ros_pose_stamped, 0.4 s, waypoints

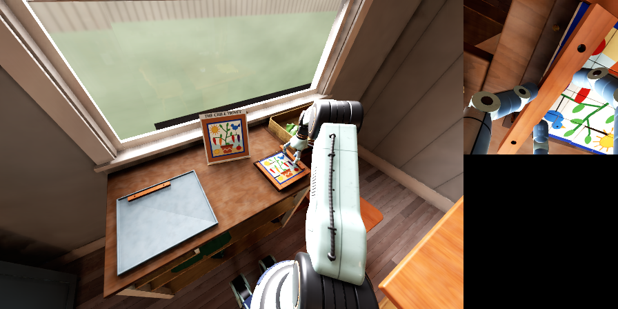R 419 -440 61, 1 -1 -100, 7 100 -1, 50, tips 0 -12 148, 38 22 147, -37 22 147. Base. Camera 45 171 717, 61 -33 -72, -48 -88 0
pose: {position: {x: 0.4195, y: -0.4401, z: 0.0609}, orientation: {x: 0.034, y: 0.999, z: -0.003, w: 0.003}}
gripper: {position: 0.0497}
thumb: {thumb_x: 0.0000, thumb_y: -0.0118, thumb_z: 0.1476}
index: {index_x: 0.0378, index_y: 0.0215, index_z: 0.1472}
middle: {middle_x: -0.0374, middle_y: 0.0219, middle_z: 0.1472}
base: {forward: 0.0000, left: 0.0000, turn_left: 0.000}

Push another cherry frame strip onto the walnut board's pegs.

pose: {position: {x: 0.4190, y: -0.4573, z: 0.0575}, orientation: {x: -0.012, y: 1.000, z: -0.007, w: 0.003}}
gripper: {position: 0.0351}
thumb: {thumb_x: 0.0000, thumb_y: -0.0043, thumb_z: 0.1441}
index: {index_x: 0.0362, index_y: 0.0159, index_z: 0.1466}
middle: {middle_x: -0.0357, middle_y: 0.0159, middle_z: 0.1467}
base: {forward: 0.0001, left: 0.0000, turn_left: 0.000}
